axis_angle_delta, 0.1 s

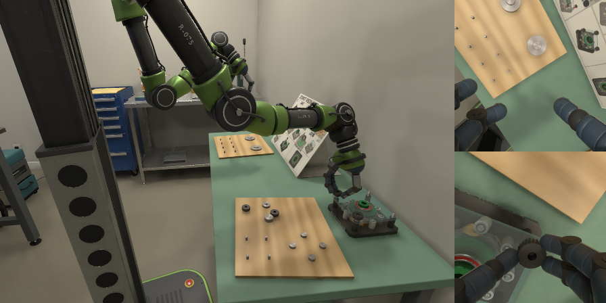R 618 -254 78, -3 10 -99, -26 96 11, 19, tips 0 -19 145, 12 18 147, -12 17 146. L 512 280 307, 18 3 -98, 66 -75 10, 57, tips 0 31 145, 12 -57 147, -12 -29 147. Base. Camera 74 -748 515, 30 86 -41, 94 -34 -3

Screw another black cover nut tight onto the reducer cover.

right position: 0.0 0.0 0.0; rotation: 0.00 0.00 -1.00 33.3; gripper: 0.4; thumb: 0.0 1.1 -0.4; index: 0.0 -1.0 -0.3; middle: 0.0 -0.9 -0.3
left position: 0.0 0.0 0.0; thumb: 0.0 0.0 0.0; index: 0.0 0.0 0.0; middle: 0.0 -0.1 0.0
base: 0.0 0.0 0.0
